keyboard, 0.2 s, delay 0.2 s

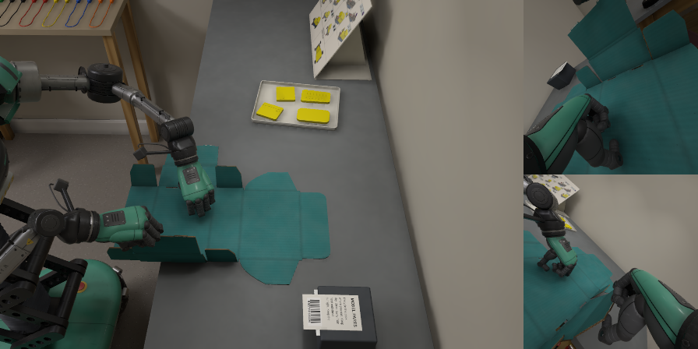R -238 832 589, 33 94 12, 89 -35 31, 9, tips 16 15 107, 20 35 72, 6 44 74, -10 40 66, -21 39 59. L -180 972 763, 3 100 -4, -38 5 92, 8, tips 15 -16 107, 20 -35 72, 6 -44 74, -10 -40 66, -22 -39 60. Base. Camera 973, -1 73 68, 100 1 0

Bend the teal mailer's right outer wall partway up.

R> f1 w21 e1 l1 x1
